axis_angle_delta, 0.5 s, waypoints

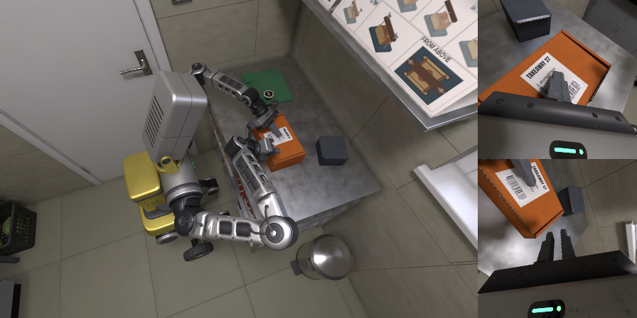R 422 -87 187, 78 -1 -63, 60 -29 75, 14. L 509 28 103, 38 -70 -60, -88 -47 -1, 0. Base. Camera 129 -431 933, 18 43 -88, 93 -38 0

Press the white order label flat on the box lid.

right position: -0.1 -1.6 0.7; rotation: 0.69 0.01 -0.72 2.4
left position: -2.2 0.1 1.1; rotation: 0.63 0.78 0.03 0.7
base: 0.0 0.0 0.0
